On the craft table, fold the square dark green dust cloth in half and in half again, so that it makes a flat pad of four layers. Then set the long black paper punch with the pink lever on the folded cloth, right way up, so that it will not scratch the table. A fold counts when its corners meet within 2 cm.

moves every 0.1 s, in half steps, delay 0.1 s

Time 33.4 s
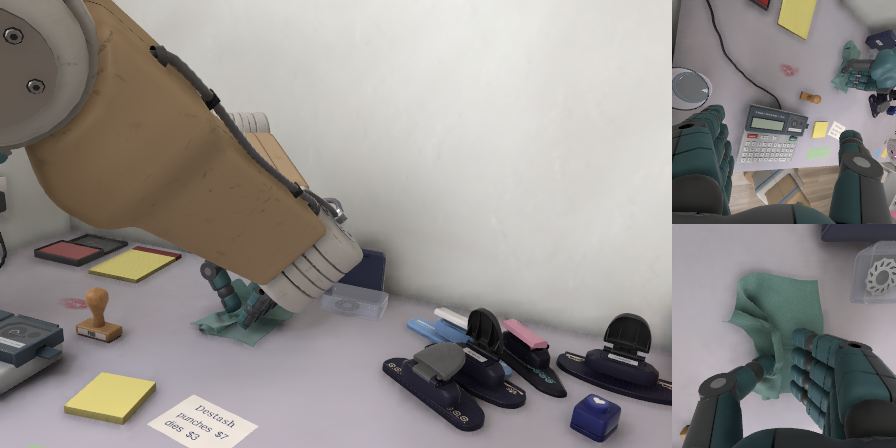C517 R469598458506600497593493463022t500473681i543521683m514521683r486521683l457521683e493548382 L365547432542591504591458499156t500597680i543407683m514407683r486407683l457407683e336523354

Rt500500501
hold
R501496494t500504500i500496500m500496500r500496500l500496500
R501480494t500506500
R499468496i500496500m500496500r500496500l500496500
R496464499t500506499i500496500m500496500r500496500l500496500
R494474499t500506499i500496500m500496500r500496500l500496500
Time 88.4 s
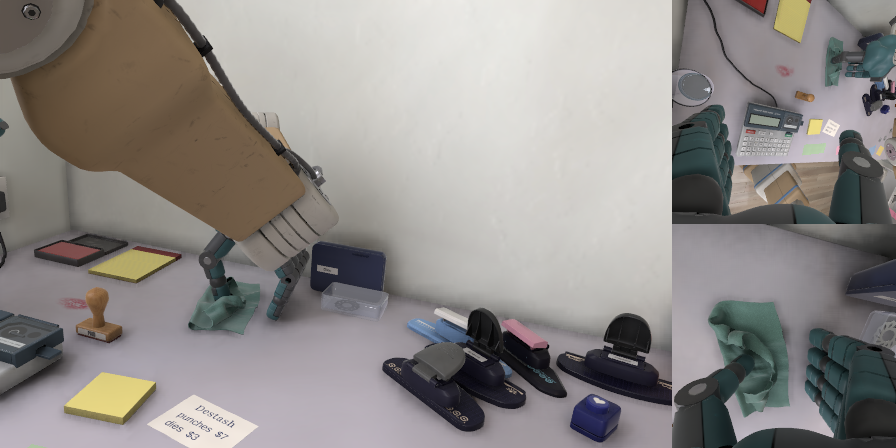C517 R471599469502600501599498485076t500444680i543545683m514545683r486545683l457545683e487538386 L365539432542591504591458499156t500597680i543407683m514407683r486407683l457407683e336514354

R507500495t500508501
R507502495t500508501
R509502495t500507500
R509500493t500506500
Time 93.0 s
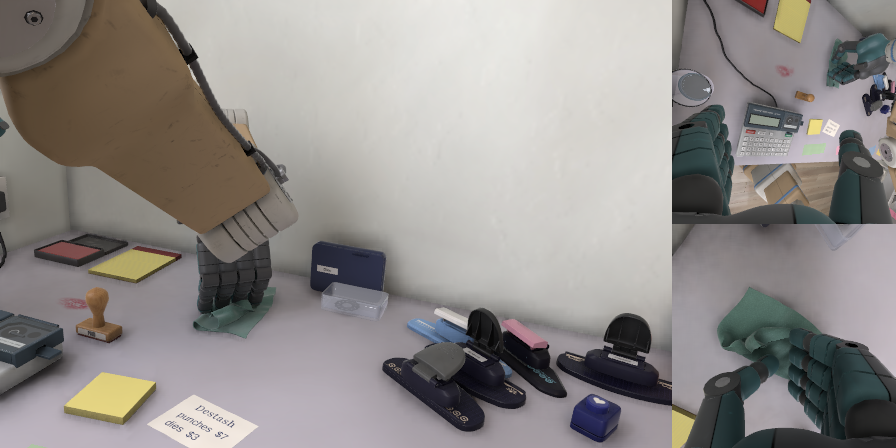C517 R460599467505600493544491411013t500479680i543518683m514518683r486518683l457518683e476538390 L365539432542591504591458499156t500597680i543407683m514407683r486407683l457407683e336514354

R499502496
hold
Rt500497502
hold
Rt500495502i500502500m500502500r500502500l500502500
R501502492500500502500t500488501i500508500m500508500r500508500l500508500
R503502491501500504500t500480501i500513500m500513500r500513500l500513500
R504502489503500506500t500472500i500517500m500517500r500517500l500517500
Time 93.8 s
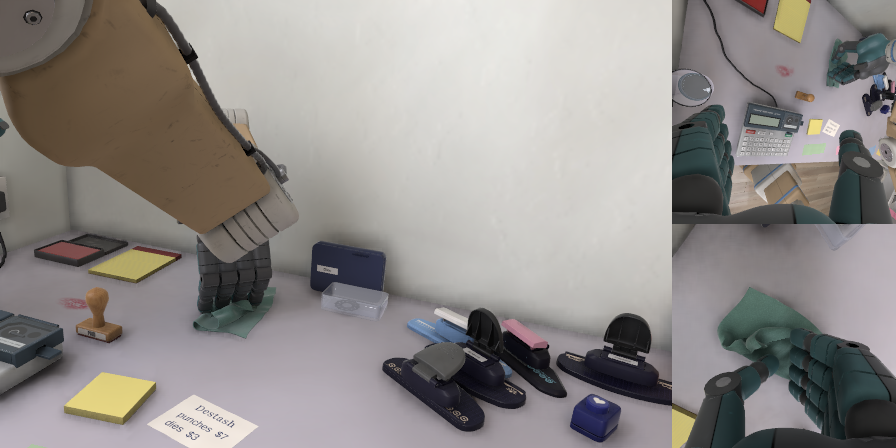C517 R460599466503600493545493411024t500475680i543525683m514525683r486525683l457525683e477539389 L365539432542591504591458499156t500597680i543407683m514407683r486407683l457407683e336514354

R504502489507502505500t500471500i500514500m500514500r500514500l500514500
R504502489507502505500t500475499
R502502490t500481499
R503500491i500501500m500501500r500501500l500501500
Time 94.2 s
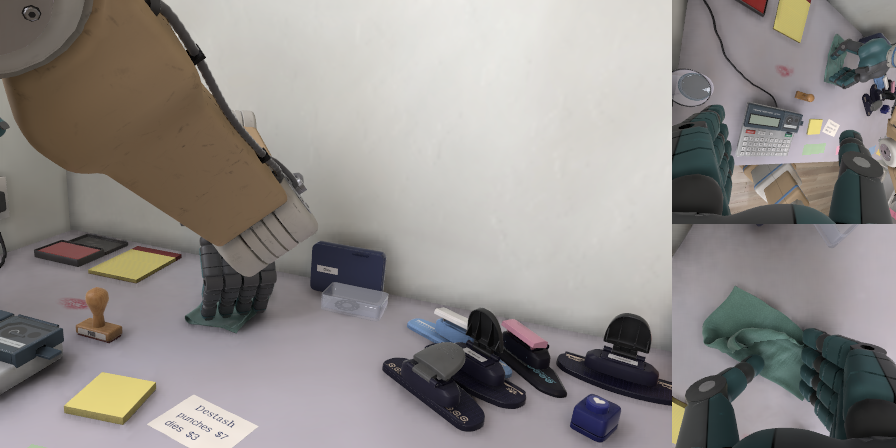C517 R461599465500600498544498410063t500449680i543538683m514538683r486538683l457538683e483541386 L366539432542591504591458499156t500597680i543407683m514407683r486407683l457407683e336514354

R503500491t500508500i500497500m500497500r500497500l500497500
R502500490t500524498i500492499m500492499r500492499l500492499
R502500490t500535494i500488498m500488498r500488498l500488498
R504500489t500532492i500489497m500489497r500489497l500489497
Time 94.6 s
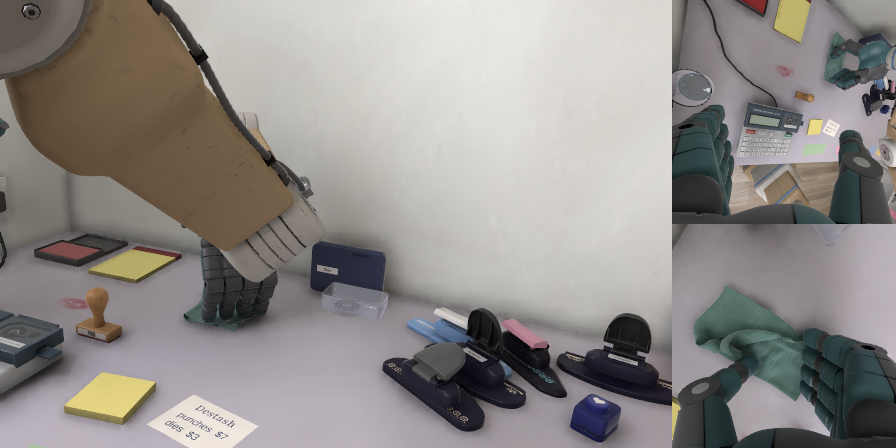C517 R461599464500600498544498410051t500457679i543534683m514534683r486534683l457534683e484542385 L365539432542591504591458499156t500597680i543407683m514407683r486407683l457407683e336514354

R505500491t500522495i500491498m500491498r500491498l500491498
R503498491t500509499i500494500m500494500r500494500l500494500
R503498491t500499503
R503500491t500493505i500499502m500499502r500499502l500499502
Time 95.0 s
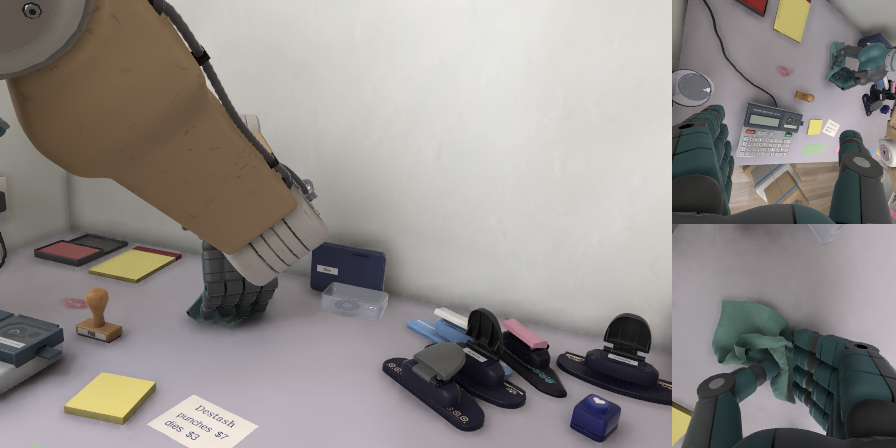C517 R462600463500600497544498410017t500481674i543523681m514523681r486523681l457523681e485542384 L365539432542591504591458499156t500597680i543407683m514407683r486407683l457407683e336514354

Rt500493504
Rt500494503i500500501m500500501r500500501l500500501
Ri500500501m500500501r500500501l500500501
Rt500495502
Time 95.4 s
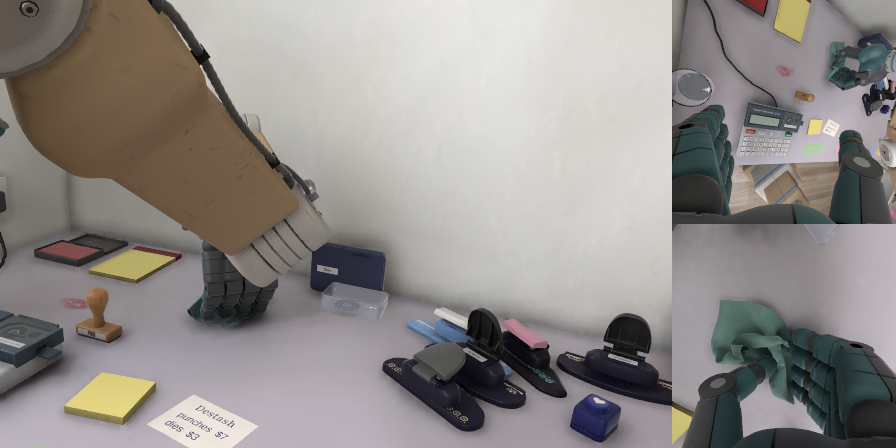C517 R462599462500600497544498410020t500475678i543521683m514521683r486521683l457521683e485542384 L365539432542591504591458499156t500597680i543407683m514407683r486407683l457407683e336514354

hold
hold
hold
hold
hold
Rt500496502
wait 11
R499498496
R499490496
R499476496
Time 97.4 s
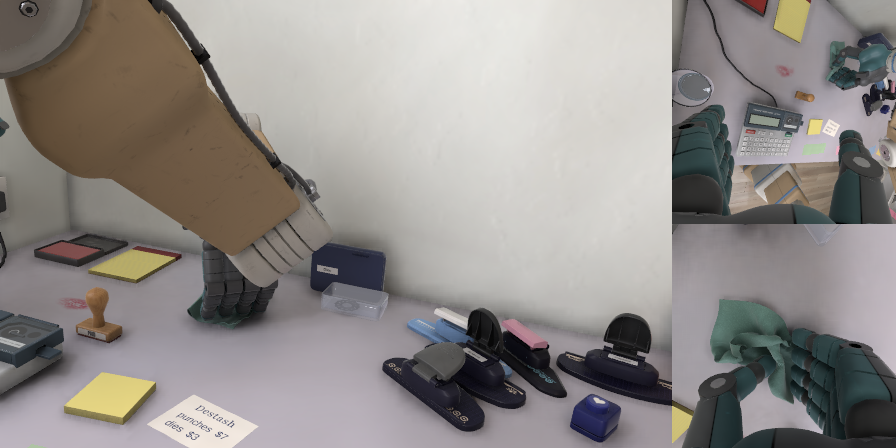C517 R462599462500600497544498410023t500473680i543522683m514522683r486522683l457522683e485542384 L365539433542591504591458499156t500597680i543407683m514407683r486407683l457407683e336514354

R497460496
R497450496t500495500i500507500m500507500r500507500l500507500
R498448498500498500500t500490500i500513500m500513500r500513500l500513500
R496450501500492500500t500487500i500515500m500515500r500515500l500515500
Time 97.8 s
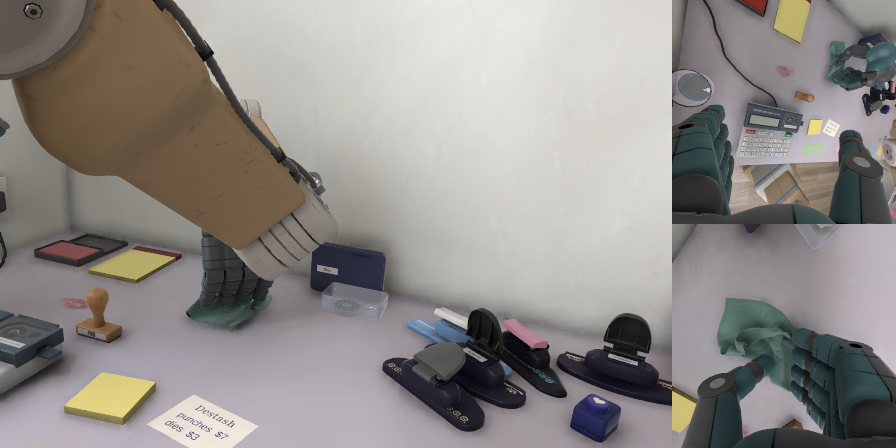C517 R462591462500600498544498410029t500470680i543525683m514525683r486525683l457525683e487539385 L365539432542591504591458499156t500597680i543407683m514407683r486407683l457407683e336514354

R490456504500484500500
R487462506502470500500
R485468508502458502500
R481470509502454502500
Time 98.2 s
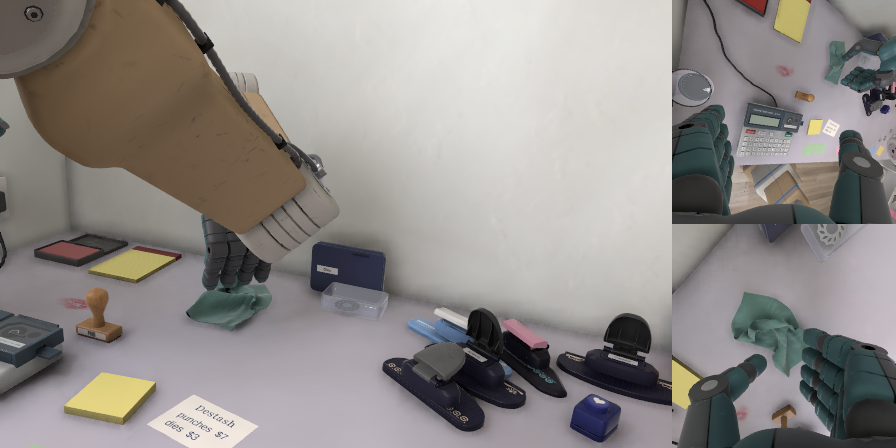C517 R460583464500600498559498419052t500460680i543537683m514537683r486537683l457537683e486536388 L365539433542591504591458499156t500597680i543407683m514407683r486407683l457407683e336514354

R481472509502454500500
R479474509502452500500
R479474511502454500500
R483476509502462500500
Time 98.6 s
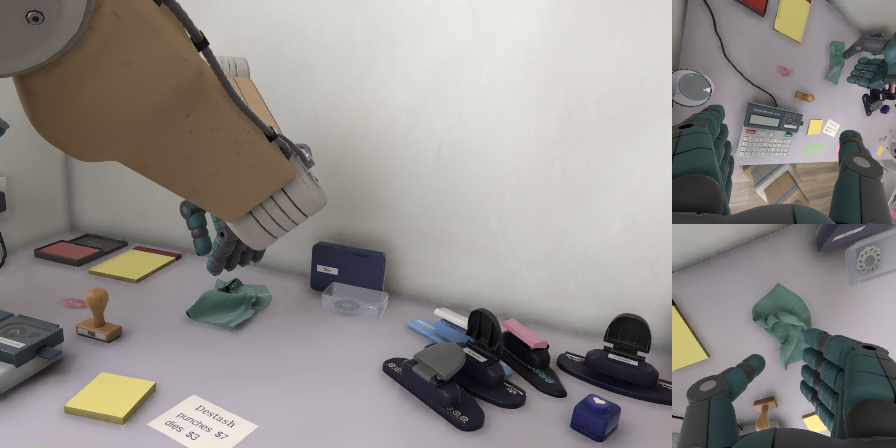C517 R456578467500600499584499446053t500459680i543538683m514538683r486538683l457538683e481534391 L365539432542591504591458499156t500597680i543407683m514407683r486407683l457407683e336514354

R486480504502472502500
R494488501500484502500
hold
hold
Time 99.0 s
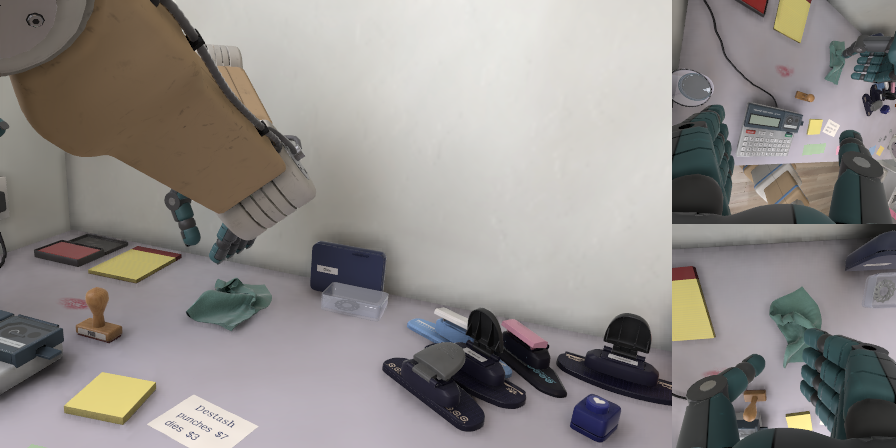C517 R453575469500600500593500462053t500458680i543538683m514538683r486538683l457538683e480532393 L365539432542591504591458499156t500597680i543407683m514407683r486407683l457407683e336514354

hold
R501500496502488498500t500505500i500496500m500496500r500496500l500496500
R503504495501476496500
R504508497501472496500i500496500m500496500r500496500l500496500
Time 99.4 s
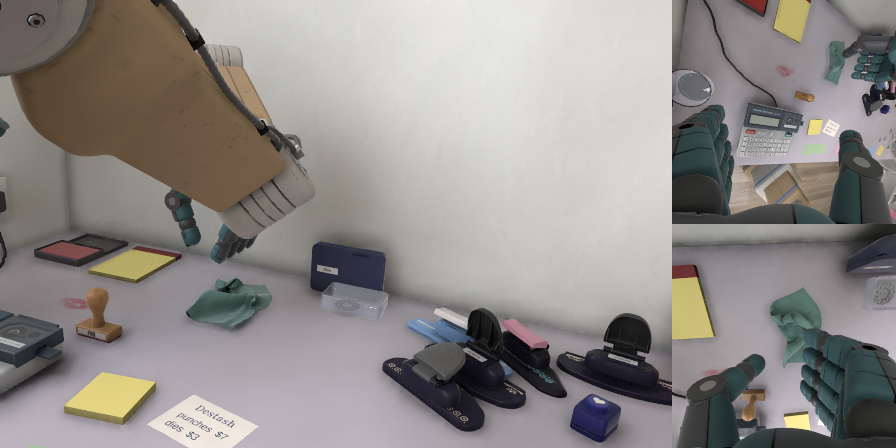C517 R454576469501600500595499468051t500460680i543536683m514536683r486536683l457536683e480533392 L365539432542591504591458499156t500597680i543407683m514407683r486407683l457407683e336514354

R504508497501470496500t500505500i500496500m500496500r500496500l500496500
R504508497501470496500t500505500i500496500m500496500r500496500l500496500
R504508497503470495500t500505500i500496500m500496500r500496500l500496500
R501508496501470496500t500505500i500496500m500496500r500496500l500496500
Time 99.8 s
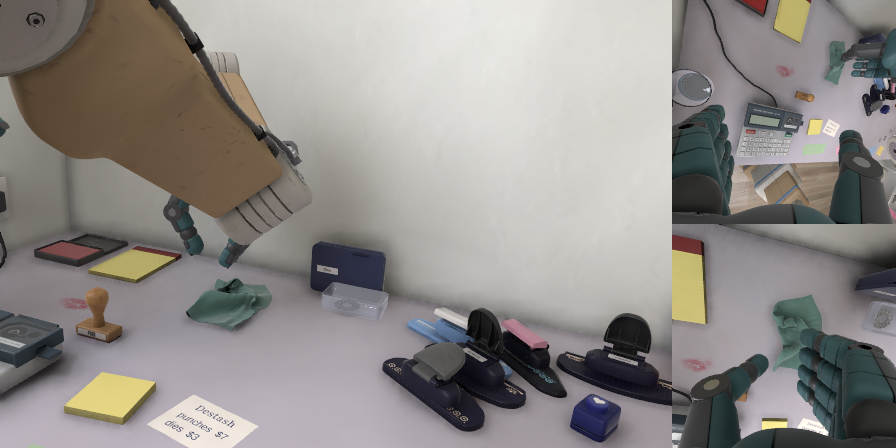C517 R455579469504600502600496493039t500465680i543531683m514531683r486531683l457531683e479535391 L365539433542591504591458499156t500597680i543407683m514407683r486407683l457407683e336514354

R503508495501470496500t500505500i500496500m500496500r500496500l500496500
R504508497501472496500t500505500i500496500m500496500r500496500l500496500
R504508497501472496500t500505500i500496500m500496500r500496500l500496500
R504506497501470496500t500505500i500496500m500496500r500496500l500496500
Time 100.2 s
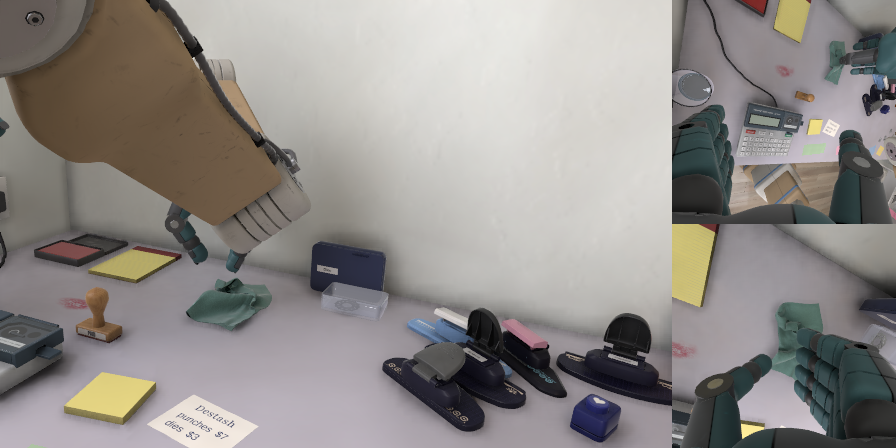C517 R456582469507600503598493516030t500471680i543526683m514526683r486526683l457526683e479536390 L365539432542591504591458499156t500597680i543407683m514407683r486407683l457407683e336514354

R506506497501470496500t500505500i500496500m500496500r500496500l500496500
R504508497501470496500t500505500i500496500m500496500r500496500l500496500
R504508497503470495500t500505500i500496500m500496500r500496500l500496500
R504508497504470497500t500505500i500496500m500496500r500496500l500496500
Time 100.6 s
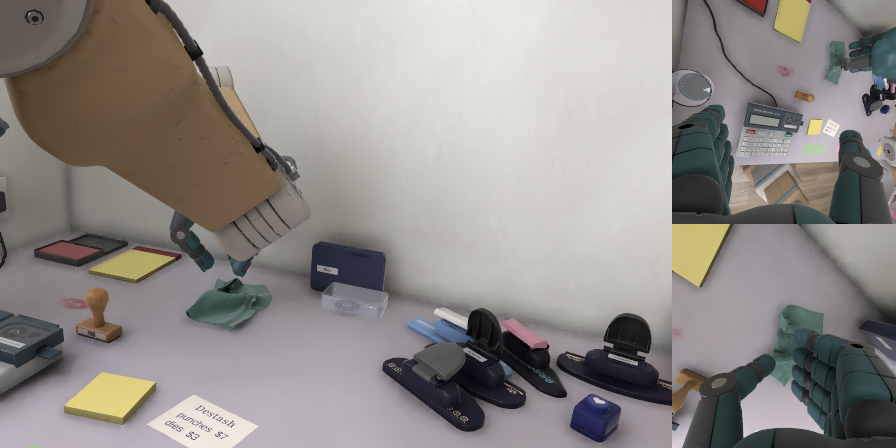C517 R457584469509599505593490536021t500475680i543522683m514522683r486522683l457522683e479538389 L365539432542591504591458499156t500597680i543407683m514407683r486407683l457407683e336514354

R503508495502470498500t500505500i500496500m500496500r500496500l500496500
R504508497501472496500t500504500i500496500m500496500r500496500l500496500
R504508497501472496500t500505500i500496500m500496500r500496500l500496500
R504508497501470496500i500496500m500496500r500496500l500496500
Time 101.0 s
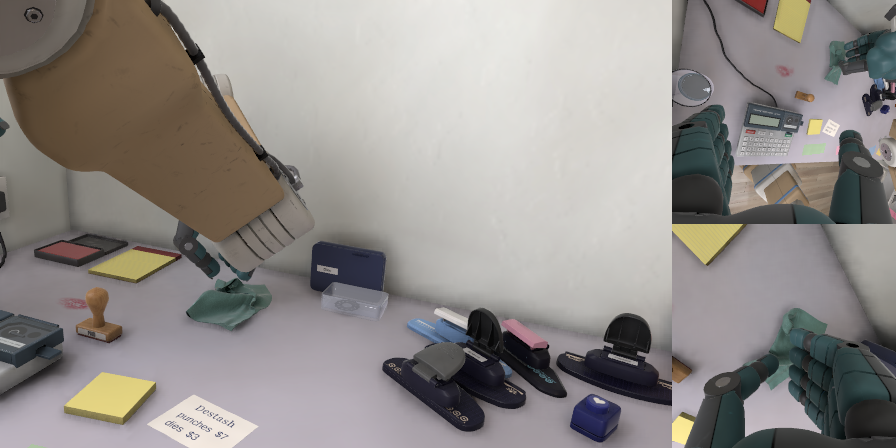C517 R458587469510599509580487558011t500480680i543517683m514517683r486517683l457517683e480540387 L365539432542591504591458499156t500597680i543407683m514407683r486407683l457407683e336514354

R504508497501470496500t500504500i500496500m500496500r500496500l500496500
R504510497501474496500t500504500i500496500m500496500r500496500l500496500
R503514495502480498500t500504500i500496500m500496500r500496500l500496500
R501522496t500504500i500496500m500496500r500496500l500496500
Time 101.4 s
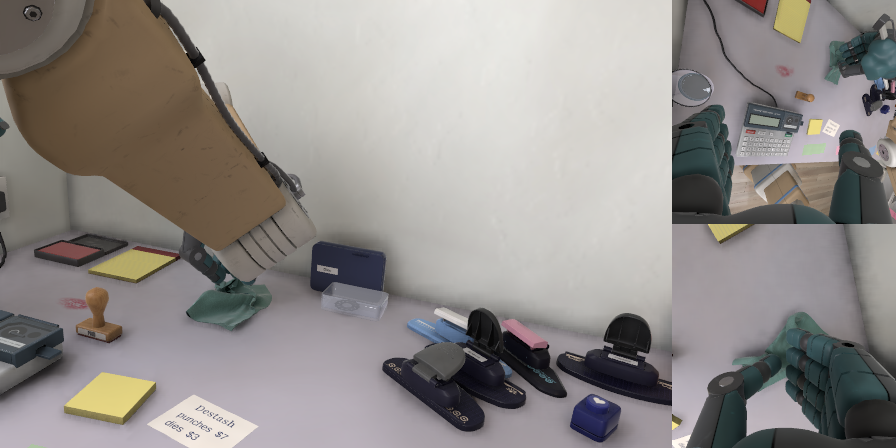C517 R459590469511599512567484573002t500484680i543512683m514512683r486512683l457512683e481542385 L365539432542591504591458499156t500597680i543407683m514407683r486407683l457407683e336514354

R500528498500498500500t500504500i500496500m500496500r500496500l500496500
R500528498t500500501i500501500m500501500r500501500l500501500
R499524496t500507497i500498499m500498499r500498499l500498499
R499512496502500500500t500516493i500494498m500494498r500494498l500494498
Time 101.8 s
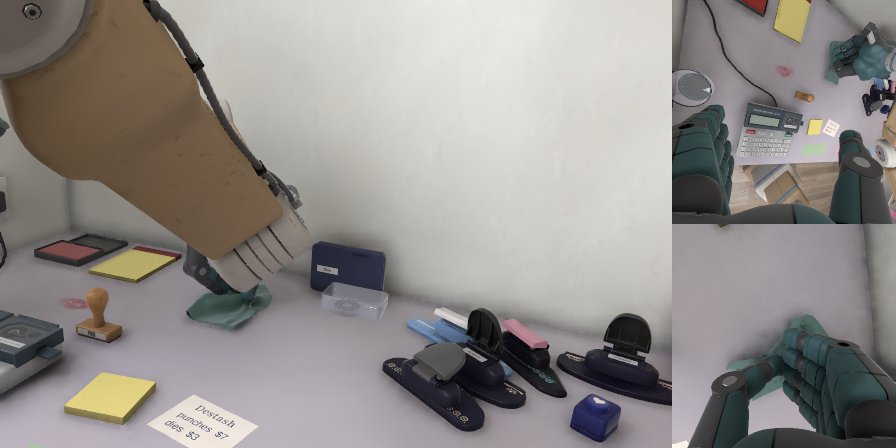C517 R459596470511599512566484574000t500487680i543510683m514510683r486510683l457510683e480545384 L365539433542591504591458499156t500597680i543407683m514407683r486407683l457407683e336514354

Rt500525487i500489496m500489496r500489496l500489496
Rt500523487i500490496m500490496r500490496l500490496
Ri500490496m500490496r500490496l500490496
Rt500521488
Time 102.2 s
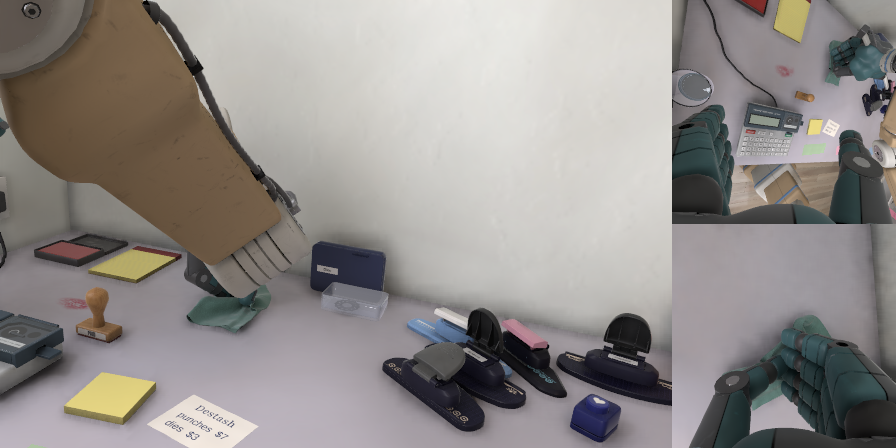C517 R459598470511599512566484574000t500493678i543507682m514507682r486507682l457507682e480545383 L365539432542591504591458499156t500597680i543407683m514407683r486407683l457407683e336514354

R502500498
R502502498
R499502496
R499500496
R500500498
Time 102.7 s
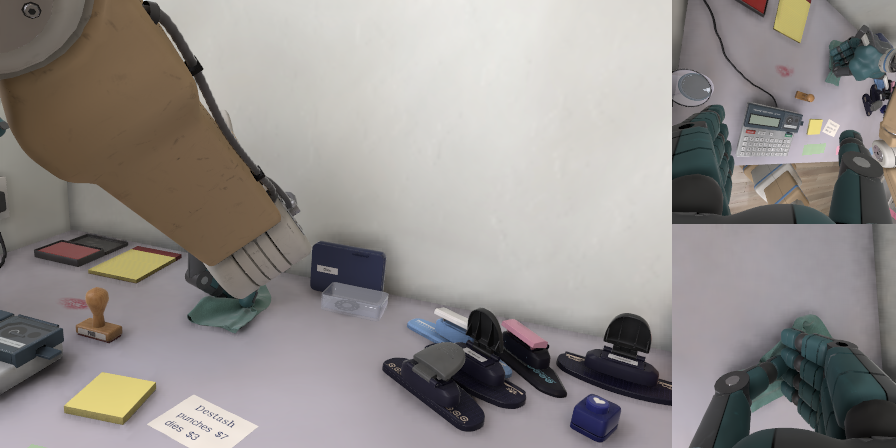C517 R459599470511599512566484574000t500493678i543507682m514507682r486507682l457506682e480545383 L365539432542591504591458499156t500597680i543407683m514407683r486407683l457407683e336514354

R500500498
R500500498
R500502498
hold
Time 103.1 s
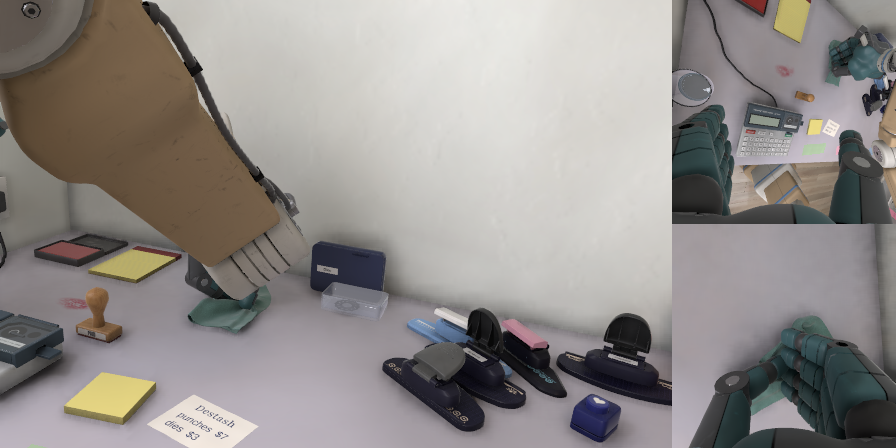C517 R459600470511599512566484574000t500493678i543507682m514507682r486507682l457506682e480545383 L365539432542591504591458499156t500597680i543407683m514407683r486407683l457407683e336514354

hold
Ri500491496m500491496r500491496l500491496
R504500497496500503500t500509493i500500498m500500498r500500498l500500498
R506500499494498503500t500488501i500515501m500509500r500509500l500515501
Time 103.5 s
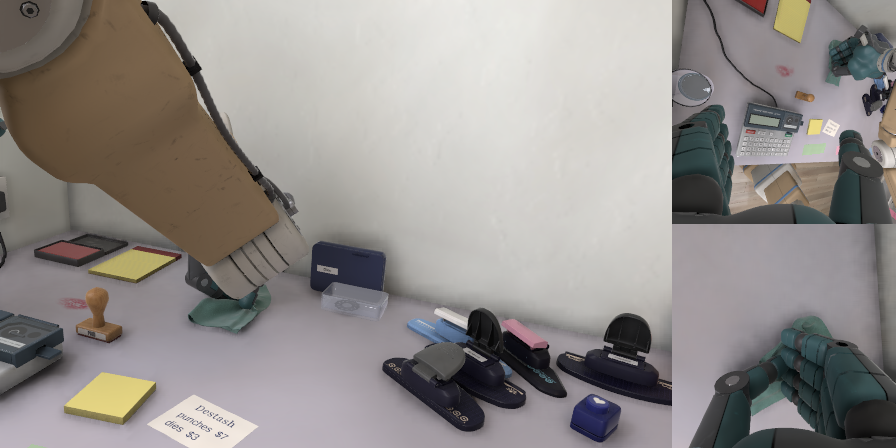C517 R459600470510599511566485574000t500493677i543507682m514507682r486507682l457507682e480545384 L365539432542591504591458499156t500597680i543407683m514407683r486407683l457407683e336514354

R506500501494498503500t500474503i500519501m500525501r500525501l500519501
R504498501495500505500t500471504i500520502l500519502
R504500501495502505500t500467504i500518501m500517501r500517501l500517501
R504504499t500471502i500509500
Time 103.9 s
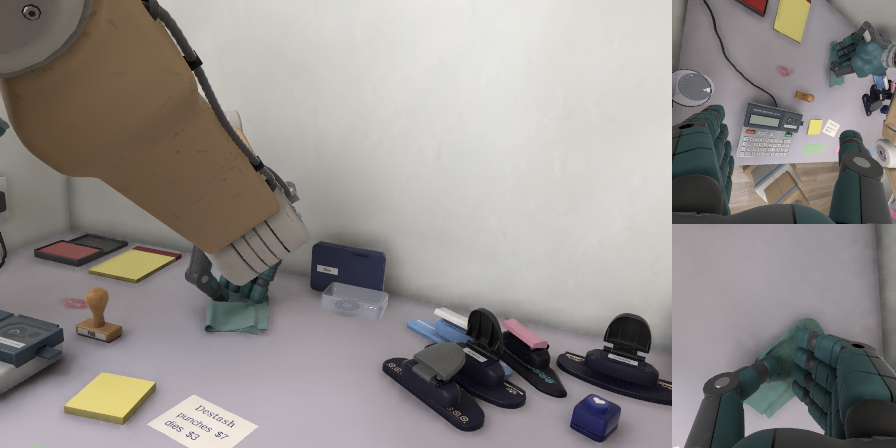C517 R460599471507599508566490575028t500475679i543529683m514529683r486529683l457529683e479542386 L365539432542591504591458499156t500597680i543407683m514407683r486407683l457407683e336514354

R504506497496500503500t500474501i500506500
R504508497496500503500t500479501
R504508499t500484501i500501500
R504506499498500500500t500501501i500498500m500498500r500498500l500498500
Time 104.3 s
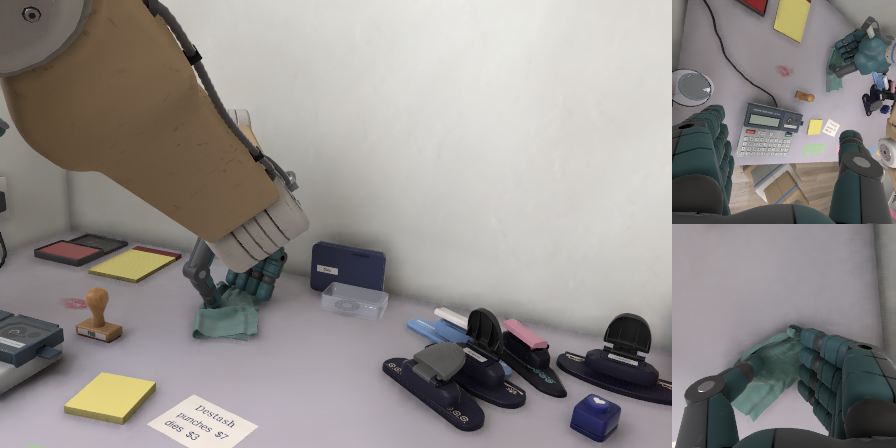C517 R461599473505600505566493575052t500456679i543534683m514534683r486534683l457534683e479540388 L365539432542591504591458499156t500597680i543407683m514407683r486407683l457407683e336514354

R504504497t500516498i500494499m500494499r500494499l500494499
R504502497500500500500t500528495i500490498m500490498r500490498l500490498
R506500499t500531491i500489497m500489497r500489497l500489497
R504496501t500522494
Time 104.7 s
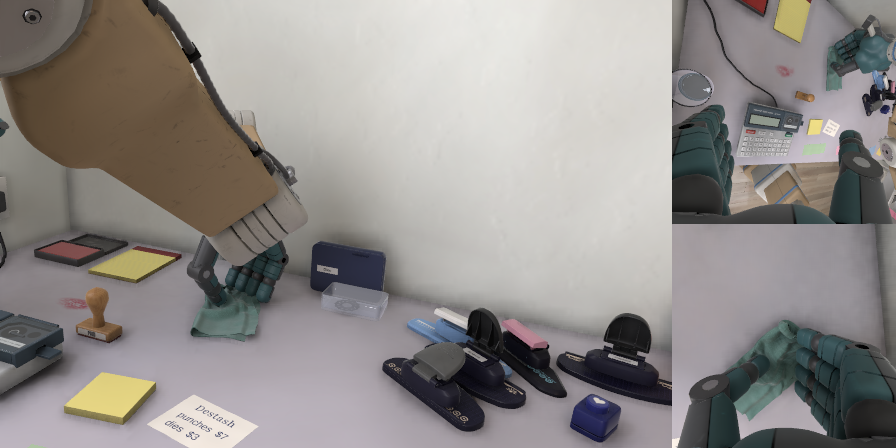C517 R462600473503600503566495575024t500475676i543525682m514525682r486525682l457525682e479539389 L365539433542591504591458499156t500597680i543407683m514407683r486407683l457407683e336514354

R502494502500500500500t500510498i500494499m500494499r500494499l500494499
R502494502t500499503i500498501m500497501r500497501l500497501
R502494500t500493505i500500502m500500502r500500502l500500502
R504494499t500492505
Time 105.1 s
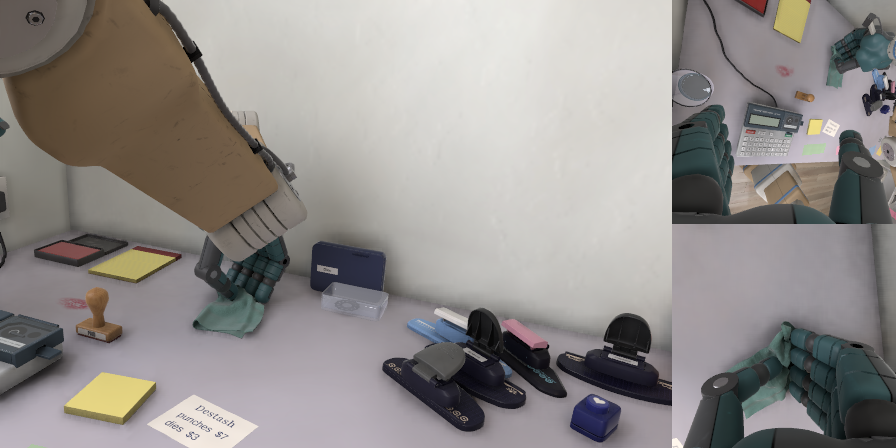C517 R463600474503600503566496575012t500482676i543520682m514520682r486520682l457520682e478538390 L365539432542591504591458499156t500597680i543407683m514407683r486407683l457407683e336514354

R504494501i500500501m500500501r500500501l500500501
R504496501t500495503
hold
hold
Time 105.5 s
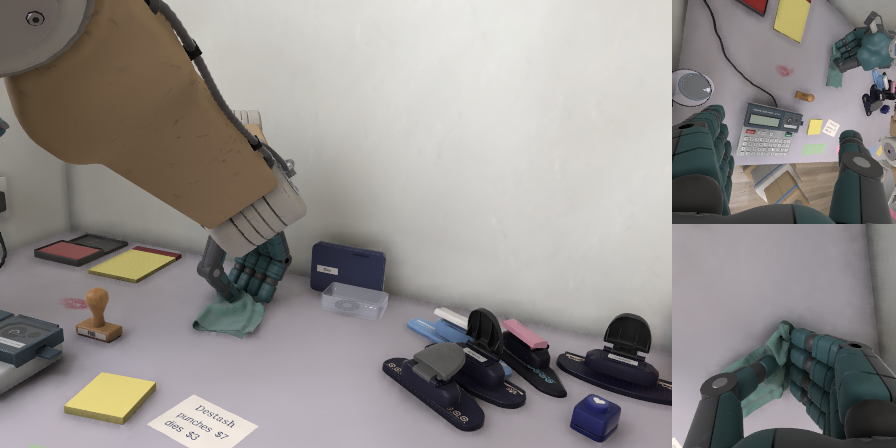C517 R464599475503600503566496575018t500476679i543520683m514520683r486520683l457520683e478537391 L365539432542591504591458499156t500597680i543407683m514407683r486407683l457407683e336514354

Rt500497501i500500501m500500501r500500501l500500501
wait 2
Ri500499500m500499500r500499500l500499500
R497496496
R497490496t500494501i500504500m500504500r500504500l500504500
R499482494t500488501i500512500m500512500r500512500l500512500
R501468494500500500500t500485501i500517500m500517500r500517500l500517500
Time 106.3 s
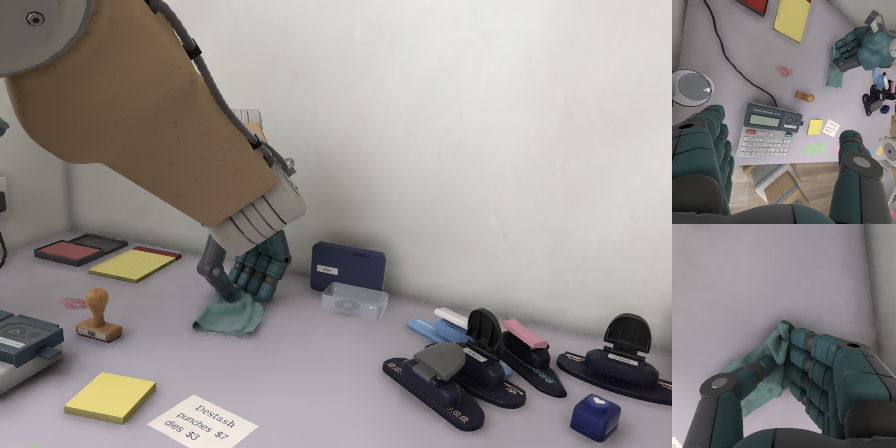C517 R464598475503600503566496575023t500473680i543522683m514522683r486522683l457522683e478536391 L365539433542591504591458499156t500597680i543407683m514407683r486407683l457407683e336514354

R501458494t500487500i500514500m500514500r500514500l500514500
R497450494t500491500
R495448491500504500500
R492458487498524502500
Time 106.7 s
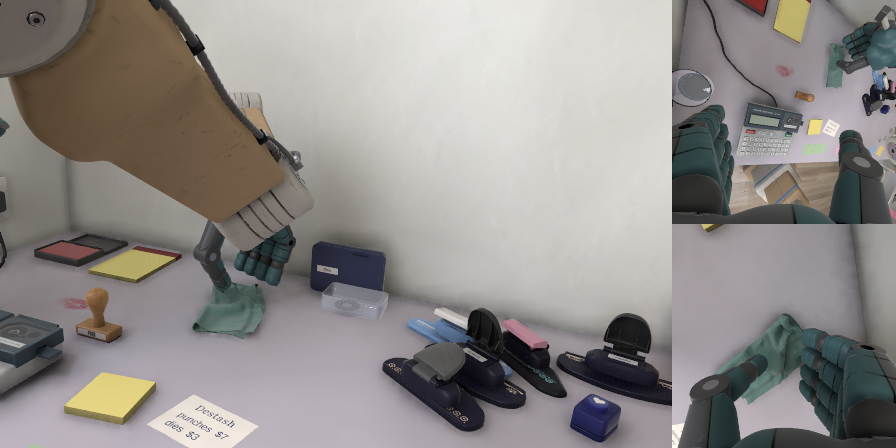C517 R463588474503600503567495574052t500460680i543538684m514538684r486538684l457538684e481534391 L365539432542591504591458499156t500597680i543407683m514407683r486407683l457407683e336514354

R491470483498546502500
R491476479498556502500
R488478476498560502500
R488478476499560504500
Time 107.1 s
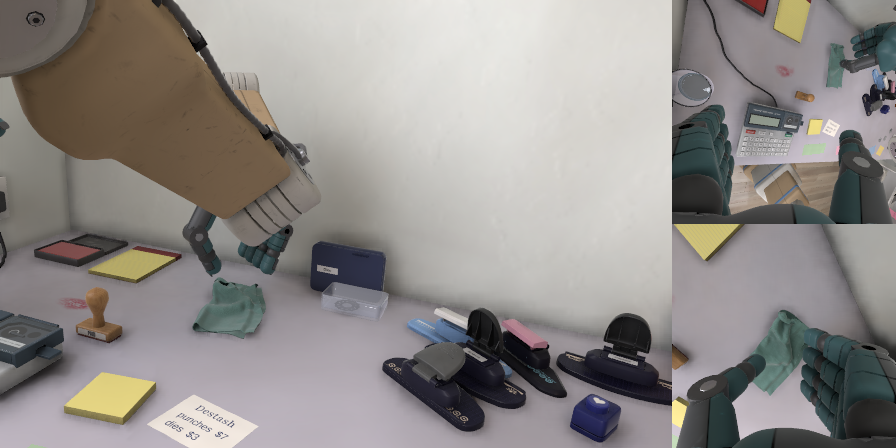C517 R461584471502600501588497548053t500459680i543538684m514538684r486538684l457538684e482534391 L365539433542591504591458499156t500597680i543407683m514407683r486407683l457407683e336514354

R486478476499560504500
R486478474498558502500
R486480474498556502500
R489482479498546502500
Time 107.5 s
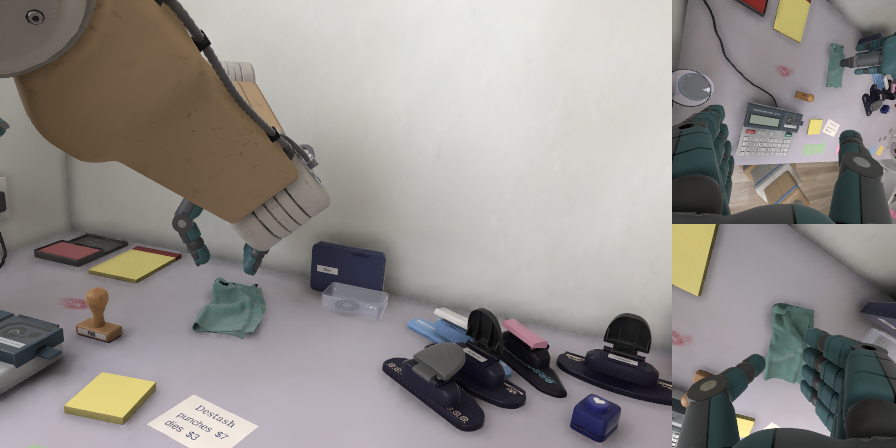C517 R458580466501600500600499505053t500459680i543538684m514538684r486538684l457538684e485535389 L365539432542591504591458499156t500597680i543407683m514407683r486407683l457407683e336514354

R494486485498534502500
R496490490500518502500
hold
hold
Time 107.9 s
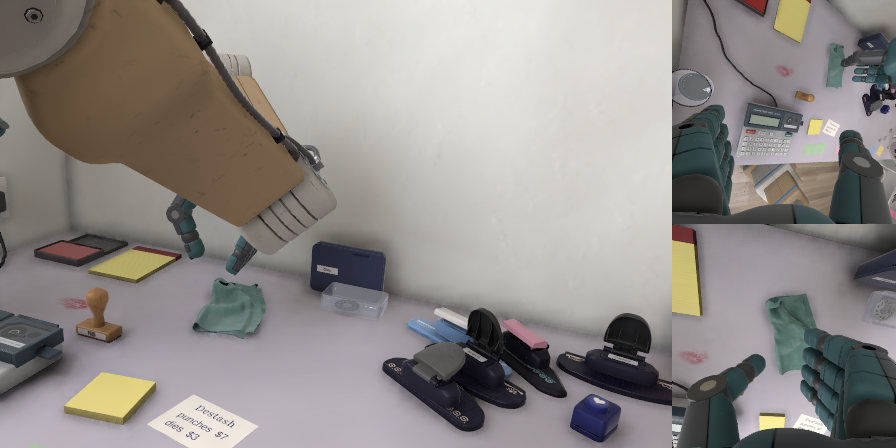C517 R457578464499600500599501483053t500459680i543538684m514538684r486538684l457538684e486535389 L365539432542591504591458499156t500597680i543407683m514407683r486407683l457407683e336514354

hold
R502498498500482500500t500505500i500494500m500494500r500494500l500494500
R504502497500464500500t500510500i500490500m500490500r500490500l500490500
R506504497500450500500t500507498i500497499m500497499r500497499l500497499
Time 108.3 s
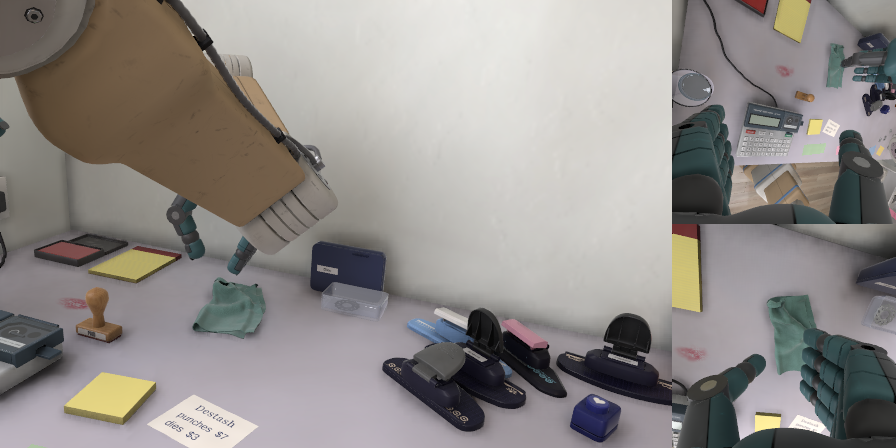C517 R458579464499600500600501497046t500462680i543533684m514533684r486533684l457533684e486535389 L365539432542591504591458499156t500597680i543407683m514407683r486407683l457407683e336514354

R508506497500442500500t500501500i500499500m500499500r500499500l500499500
R510506496500438500500t500504500i500496500m500496500r500496500l500496500
R510504496500436498500t500507499i500496500m500496500r500496500l500496500
R508504497500436498500t500518495i500492498m500492498r500492498l500492498
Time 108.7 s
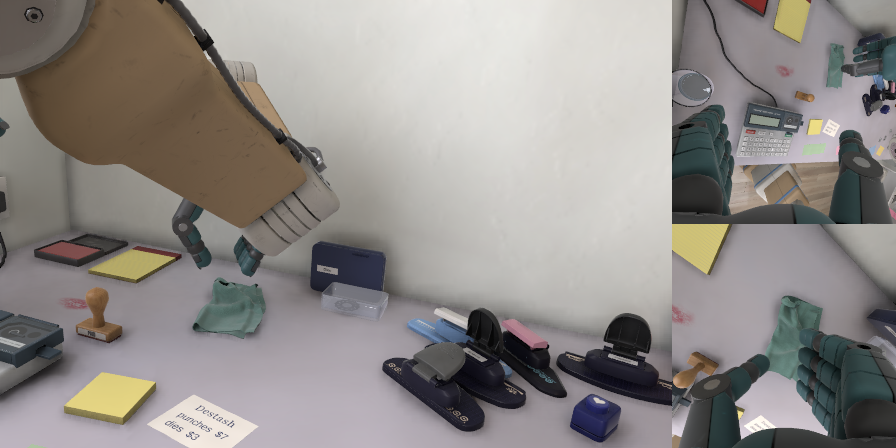C517 R460581464500600499591500542037t500467680i543529683m514529683r486529683l457529683e486535388 L365539432542591504591458499156t500597680i543407683m514407683r486407683l457407683e336514354

R507506495500436500500t500502501i500498500m500498500r500498500l500498500
R507506495500436500500t500505499i500497499m500497499r500497499l500497499
R508504497500436500500t500495502i500501501m500501501r500501501l500501501
R508504497500436500500i500501501m500501501r500501501l500501501
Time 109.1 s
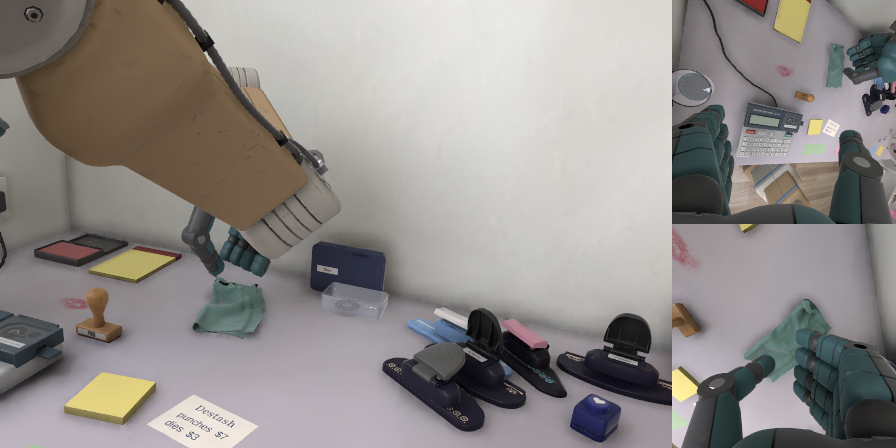C517 R461583464501600499560501580027t500473679i543526683m514526683r486526683l457526683e487536388 L365539432542591504591458499156t500597680i543407683m514407683r486407683l457407683e336514354

R508506497500436500500
R506508497500436500500t500497501
R506512497500440500500
R505528495500464500500
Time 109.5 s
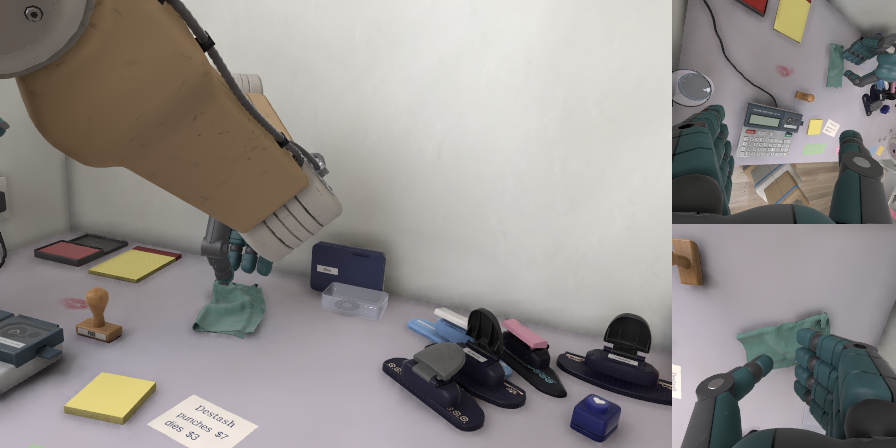C517 R463586464501600498516501599032t500470680i543528684m514528684r486528684l457528684e487536387 L365539432542591504591458499156t500597680i543407683m514407683r486407683l457407683e336514354

R503546495
R501548496
R499536496
R500516498
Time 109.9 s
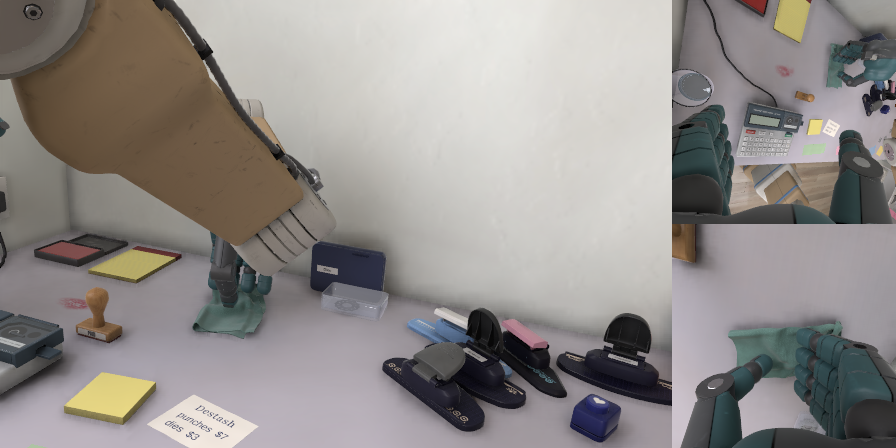C517 R463596464501600498511502599032t500470680i543528684m514528684r486528684l457528684e485540385 L365539433542591504591458499156t500597680i543407683m514407683r486407683l457407683e336514354

R500500498502500500500
R499494496
hold
hold
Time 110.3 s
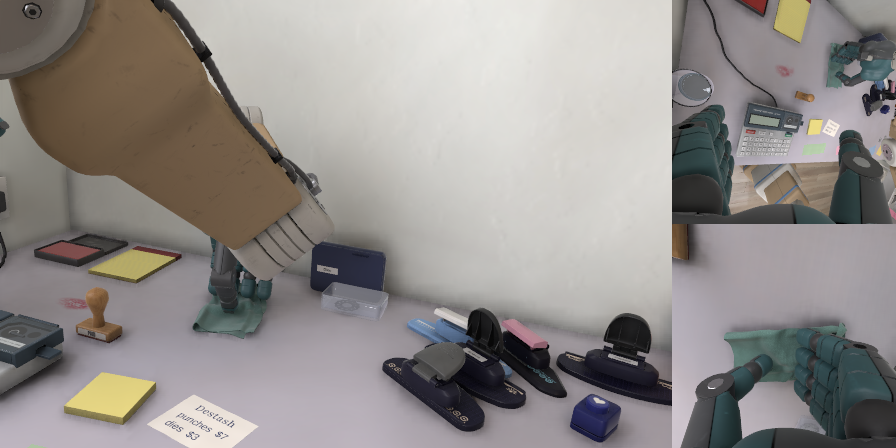C517 R464597464501600499511501599032t500470680i543528684m514528684r486528684l457528684e485540385 L365539432542591504591458499156t500597680i543407683m514407683r486407683l457407683e336514354

R499498496
R499502496
R499504496
R499502496
R499502496
